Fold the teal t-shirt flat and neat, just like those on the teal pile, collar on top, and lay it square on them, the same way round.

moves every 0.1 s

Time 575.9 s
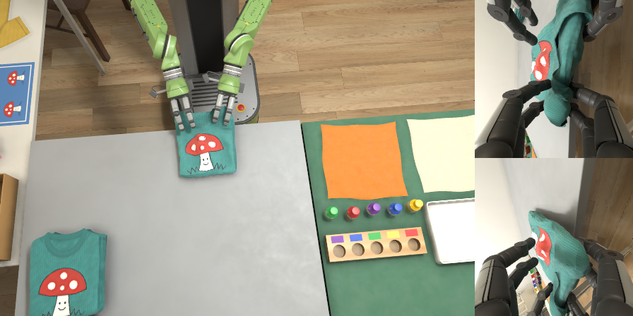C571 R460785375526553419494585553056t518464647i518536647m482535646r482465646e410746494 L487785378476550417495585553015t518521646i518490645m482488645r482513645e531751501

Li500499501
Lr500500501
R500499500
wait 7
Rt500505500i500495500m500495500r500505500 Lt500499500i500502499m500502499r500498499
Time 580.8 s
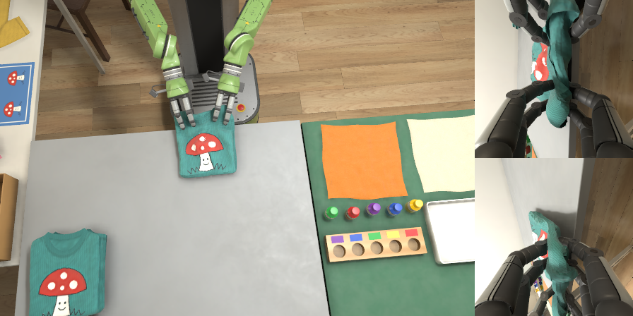C571 R460784375525553419495584554002t518494647i518513648m482512648r482492647e410746494 L487784378476551417494584554004t519515645i518495644m482491645r482511646e531751501

R500484495504500501500 L501484495504500500500
R500480494505500500500 L501480493506500500500
R501478492506500500500 L501478492506500500500
R501478492506500501500 L501478491506501500500t500487495i500517491m500521490r500477489
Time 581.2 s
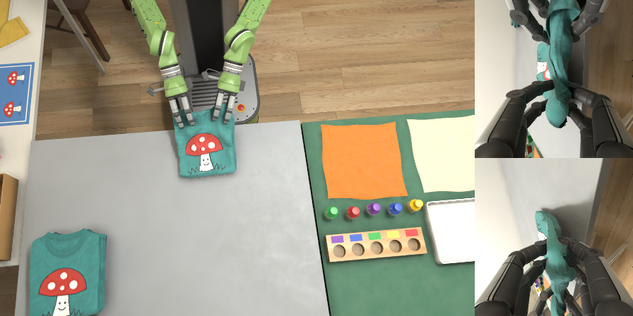C571 R460777372525558423494581559002t518494647i518513648m482512648r482492647e413746491 L487776376475557421494580559004t519515645i518496643m482491645r482511646e528752497

R502478490506500501500 L501478490506501501500t500489496i500515493m500519492r500479491
R502479489506500501500 L501478488506500501500m500519491r500479490
R501480487506500501500 L502480487506500501500i500516493r500478490
R501481486506501501500 L502480486506501501500t500488495i500516492
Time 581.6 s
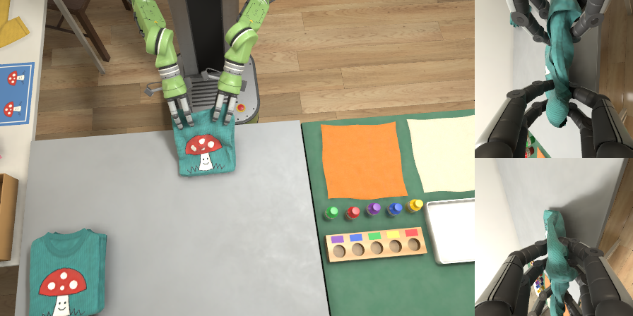C571 R460769368524564427493576565002t518494647i518513648m482512648r482492647e417746482 L487769371474562426494575565004t519516645i518496644m482492645r482512646e524752487

R502481486506501501500 L501481486506501501500
R502481486506501501500 L501482485506500501500
R502482485505501501500 L502482485505500501500
R502483484505501501500 L502483484505500500500
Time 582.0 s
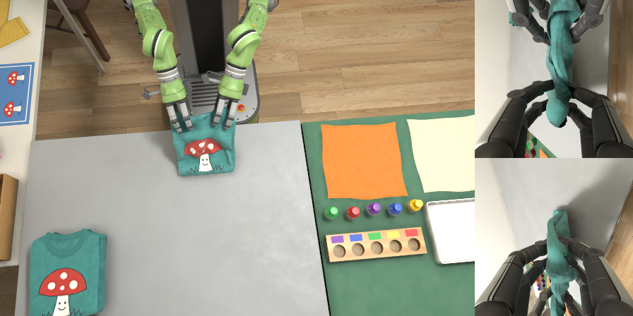C571 R461761362522571433493570571002t518494647i518513648m482512648r482492647e422745470 L488761365473568432493569572004t519516646i518496644m482492645r482512646e521751475

R502485484505501501500e507495482 L502484484504500500500e494497468
R502485483504500501500e510490474 L502484483504500501500
R502486482504500501500e510492470 L502485482504500501500
R502485482504501501500e510491471 L502487482504500500500m500519491e498493483
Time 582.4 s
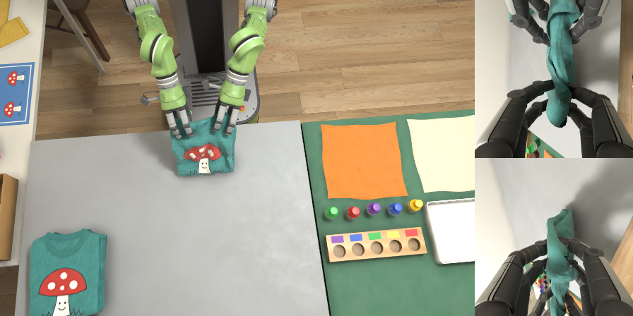C571 R462754353521575438492565576002t518494647i518513648m482512648r482492646e426741458 L489754357472572437493564576004t519516646i518496644m482492645r482512647e518748462

R502490486504501501500 L501490485503500500500e497495474
R501492490 L501492489503500500500
R501496495 L500495494
R500497499m500453465 L500497499r500477489
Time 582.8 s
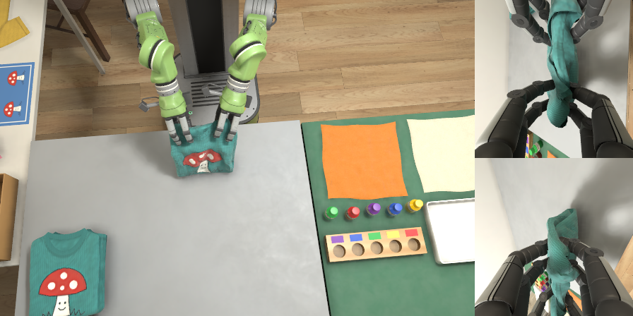C571 R462751348520578440492562578002t518494647i518513648m482512648r482493646e429739450 L489751351472575440493561579003t519516646i518496644m482492645r482512647e517746454

hold
hold
hold
hold
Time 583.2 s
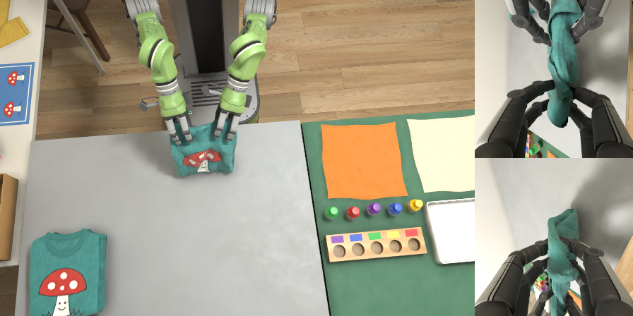C571 R462751349520578440492562578002t518494647i518513648m482512648r482493646e429739451 L489751352472574440493561579003t519516646i518496644m482492645r482512647e517746454

hold
R500500501
R500500501
hold
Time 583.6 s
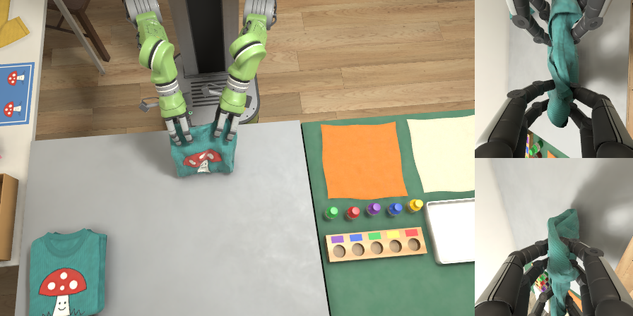C571 R462752348520578440492562578002t518494647i518513648m482512648r482493646e429739451 L489751351472574440493561579003t519516646i518496644m482492645r482512647e517746454

hold
L500499501
R501497499 L501497499
R501493496501500500500 L501493496
R502487493502500500500 L502487493501500500500
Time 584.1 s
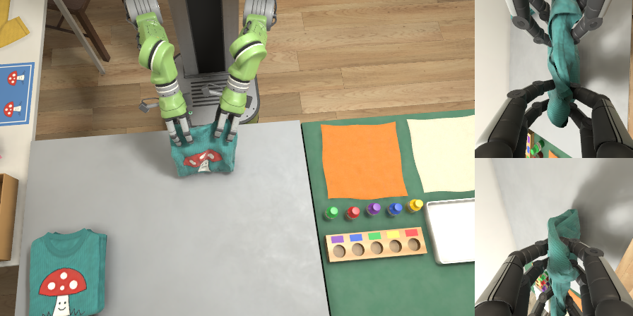C571 R463750347520578441491561578002t518494647i518513648m482512648r482493646e429739449 L490749350472575440493561579003t519516646i518496644m482492645r482512647e517745452

R502482489502501500500 L502482489
R501479487502501499500 L502480487502500500500
R500479487503500499500 L500479488
R498478488502500500500 L499478489501500501500
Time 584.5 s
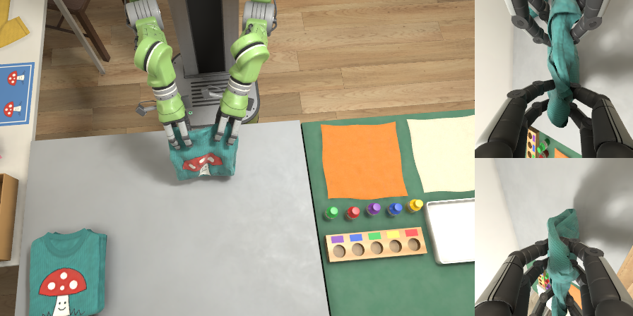C571 R463742341520580444492559581002t518495647i518513648m482512648r482493646e432734440 L490741345472576441493559580003t519516646i518496644m482492645r482512647e517740444

R497477490 L496477490
R494477491 L494476491
R491477491 L491477492
R488478491 L488478492
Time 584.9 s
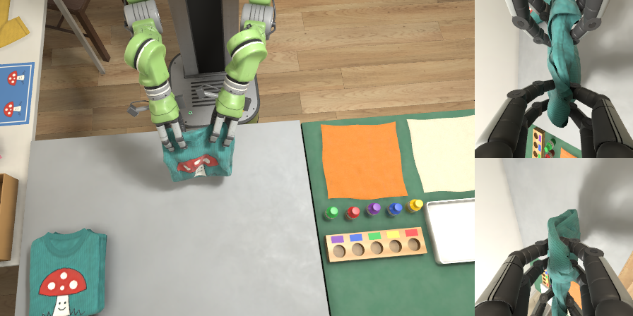C571 R460732337520580444492558581002t518495647i518513648m482512648r482493646e432728433 L487732340471576442492559580003t519516646i518496644m482492645r482512647e515734436

R486480491500501500500 L486480491
R486483491 L485482491
R485486490 L486486491
R484489490500500501500 L485488490500500501500
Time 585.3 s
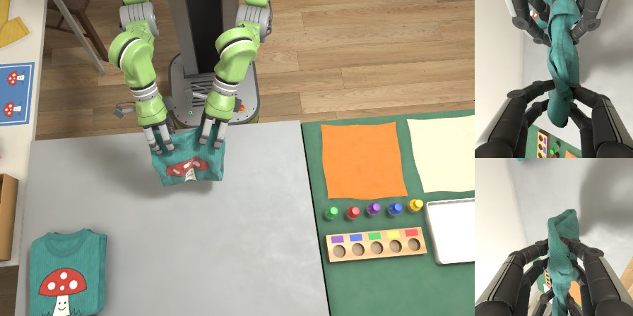C571 R454726332519580444492558581002t518495647i518513648m482512648r482493646e431724428 L481725336471576442492559581003t519516646i518496644m482492645r482512647e511729430

R483490489 L483490489
R481491489 L481491489
R479493488 L479492489
R480495489 L480494490
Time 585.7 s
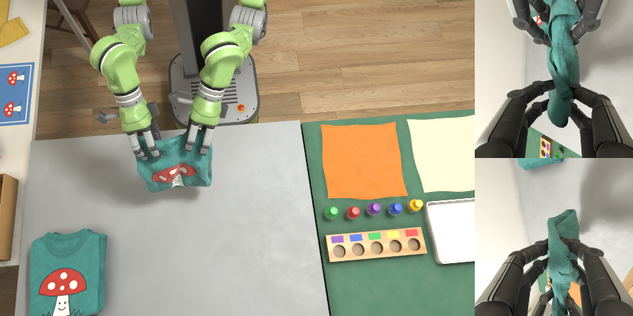C571 R445723327519581444492558581002t518495647i518513648m482512648r482493646e428720423 L472722330471576442492558581003t519516646i518496644m482492645r482512647e507724425

R484497492500501500500 L484496492499501500500
R490497496 L490498495
hold
hold
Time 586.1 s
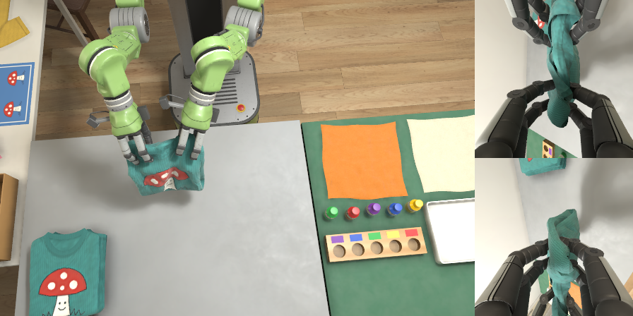C571 R441722325518581444492558581002t518495647i518513648m482512648r482493646e426719421 L468721328470576442492559580003t519516646i518496644m482492645r482512647e505722423

hold
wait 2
L501499502
R501499502
R501498502
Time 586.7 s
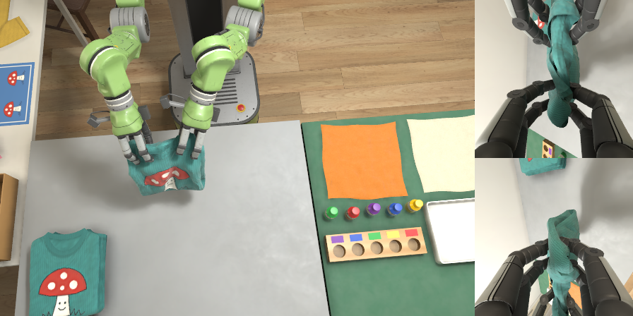C571 R442722325518581444492558581002t518495647i518513648m482512648r482493646e426719421 L469721328470575442492559580003t519516646i518496644m482492645r482512647e505722423

hold
hold
hold
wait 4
B502496500
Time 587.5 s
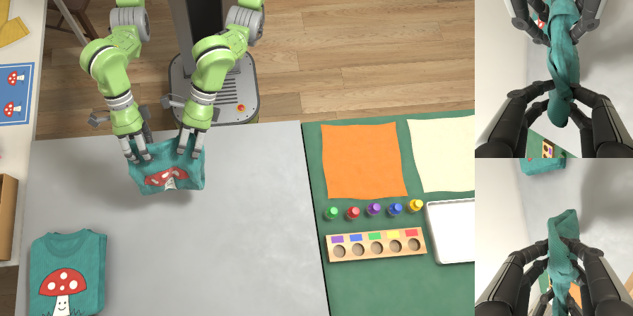C571 R442722325518581444492558581002t518495647i518513648m482512648r482493646e426719421 L469721328470575442492559580003t519516646i518496644m482492645r482512647e505722423

B507489500
R499500501500500500500 B512481500
B517472500
R496502498 B522464500
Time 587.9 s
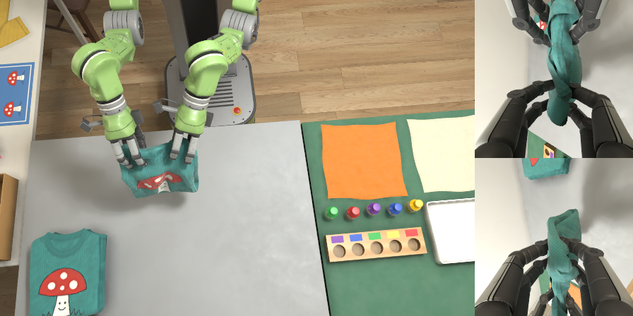C571 R436722320518581443492558581002t518495647i518513648m482512648r482493646e420719416 L463721324470575441492559580003t519516646i518496644m482492645r482512647e498722418

B526458499
B529452499
B532448500
L500498502 B535444500
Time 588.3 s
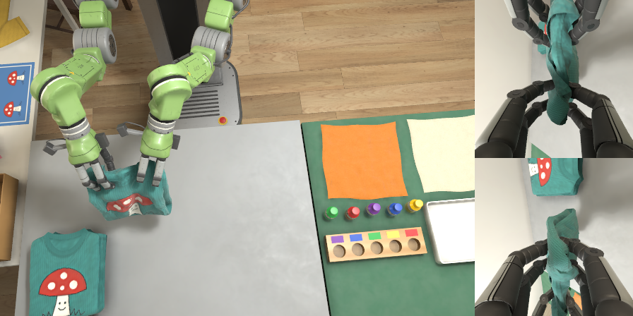C571 R417722306518581444492558581002t518495647i518513648m482512648r482493646e401719402 L444721309470575442492559580003t519516646i518496644m482492645r482512647e480722404

B536442499
B536440499
B536440500
B536442500
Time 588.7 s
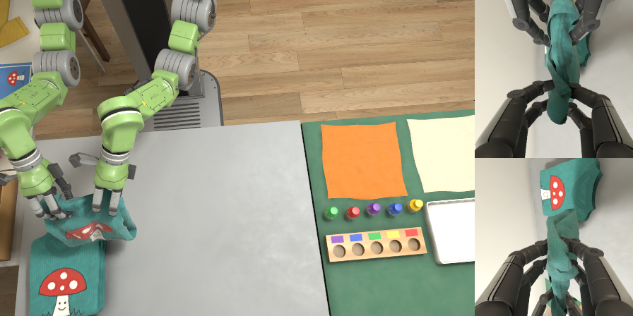C571 R396722290518581444492558581002t518495647i518513648m482512648r482493646e378719384 L423721293470576442493559580003t519516646i518496644m482492645r482512647e456722386

B534444500
B531449499
B528454499
L503498503500500501500 B526459500
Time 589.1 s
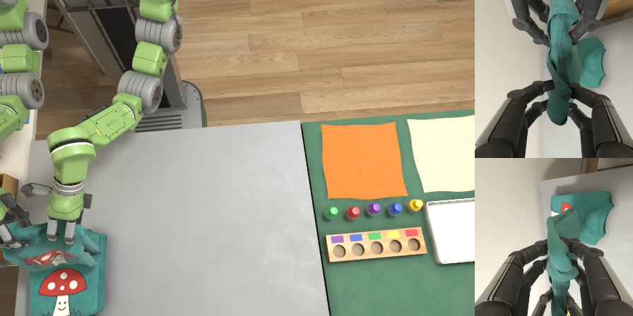C571 R373722273518581444493558581002t518495647i518513648m482512648r482493646e357719369 L400722277470576442493559580003t519516646i518496644m482492645r482512647e435722370

B521466500
B516473500
B511482500
B506490500
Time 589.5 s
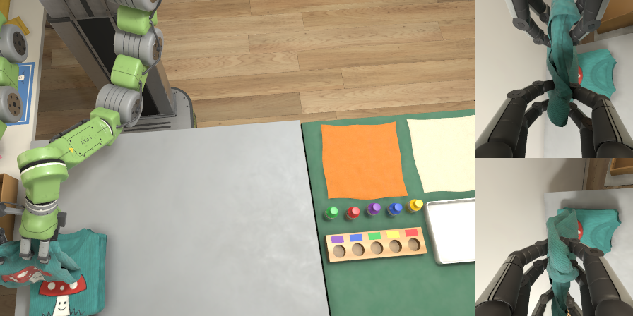C571 R360722263518581444493558581002t518495647i518513648m482512648r482493646e346719360 L387722266470576442492559581003t519516646i518496644m482492645r482512647e424722361

hold
hold
hold
hold
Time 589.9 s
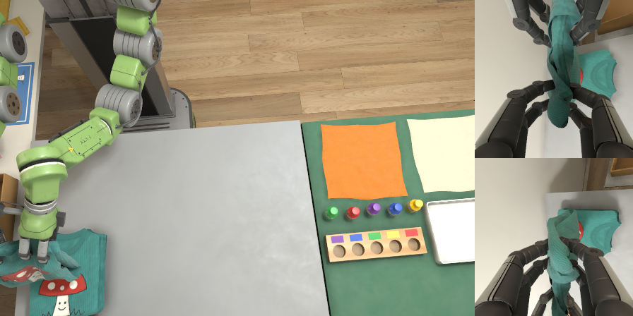C571 R360722264518580443492558581002t518495647i518513648m482512648r482493646e345719360 L387721267469575442492559580003t519516646i518496644m482492645r482512647e423722361

hold
R499500500 L499500500
hold
hold
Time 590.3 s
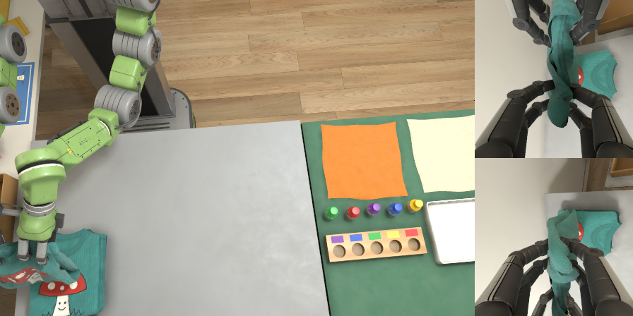C571 R359722263518581444493558581002t518495647i518513648m482512648r482493646e345719359 L386721266469576442492559581003t519516646i518496644m482492645r482512647e423722361

hold
hold
hold
hold
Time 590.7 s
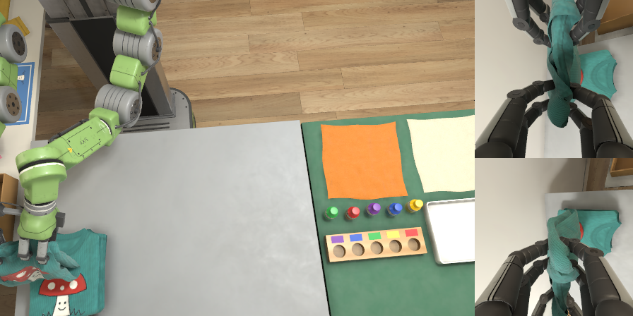C571 R360722263518581443492558581002t518495647i518513648m482512648r482493646e345719359 L387721266469575442492559580003t519516646i518496644m482492645r482512647e423722361

hold
hold
hold
hold
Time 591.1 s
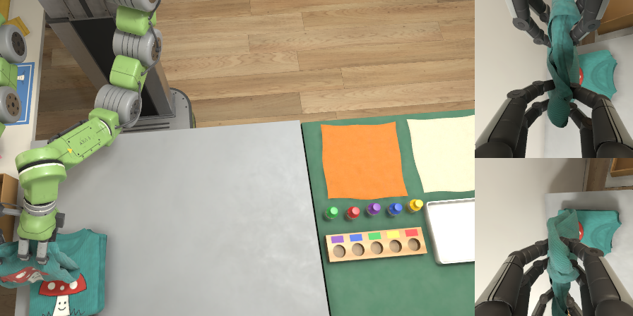C571 R360722263518581444493558581002t518495647i518513648m482512648r482493646e345719359 L387721266469575442492559580003t519516646i518496644m482492645r482512647e423722361

hold
hold
hold
hold
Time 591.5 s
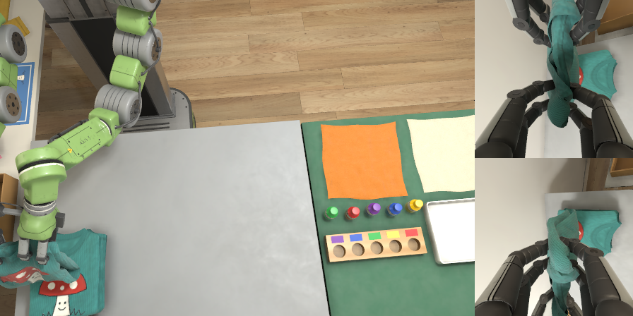C571 R360722263518581444492558581002t518495647i518513648m482512648r482493646e345719359 L387721266469575442492559580003t519516646i518496644m482492645r482512647e423722361

R502499498 L502499498
R503500494 L503500494
R504502490 L504501490
R505503487 L505502487
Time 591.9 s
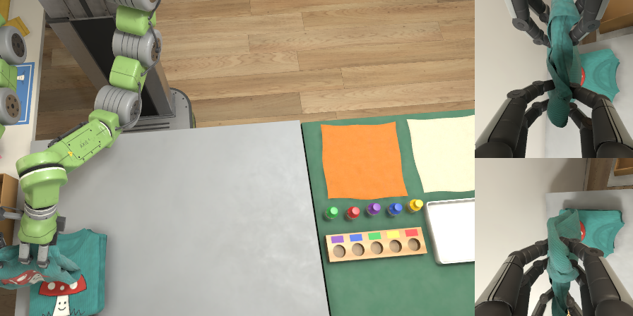C571 R361723260518581444492558581002t518495647i518513648m482512648r482493646e345718357 L387722264469576442492559581003t519516646i518496644m482492645r482512647e424721359

R505503486 L506503486
R505504487 L506504487
R505504488 L505505488500499500500
R504504488499499500500 L505504489
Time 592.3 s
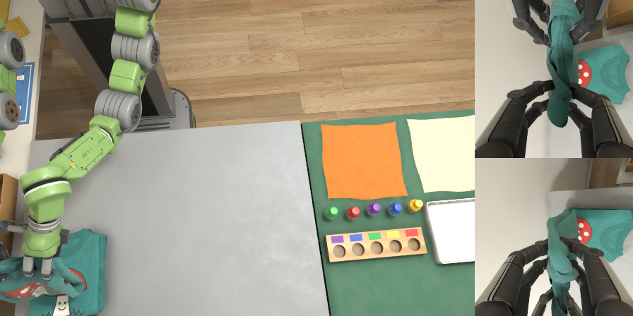C571 R363725254518581444492558581002t518495647i518513648m482512648r482493646e346717353 L390724257470576442492559581003t519516646i518496644m482492645r482512647e424719356

R504505489 L505505490
R504506489 L504505489
R504507489 L504507489
R504508490 L504508490
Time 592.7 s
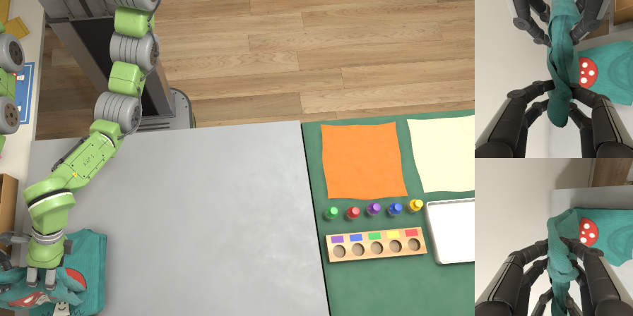C571 R364727249518580444492559581002t518495647i518513648m482512648r482493646e347716350 L391726253470576442492558581003t519516646i518496644m482492645r482512647e425718354

R504509491 L504510491
R504510491 L503510491
R503511491 L503511491
R503512492 L503511492
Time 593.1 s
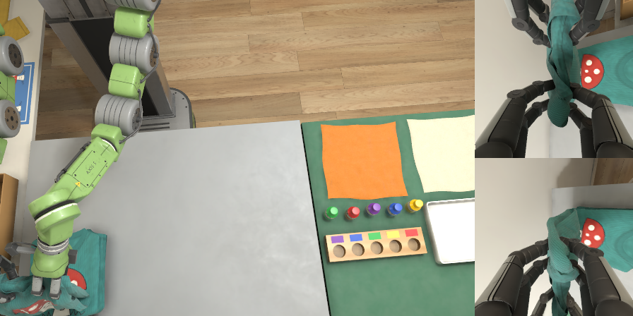C571 R365732244518580444491559581002t518495647i518513648m482512648r482493646e347717348 L392732247470576442492558581003t519516646i518496644m482492645r482512647e426718352

R502509494 L503509494
R501506496 L502507496
R501503499
hold
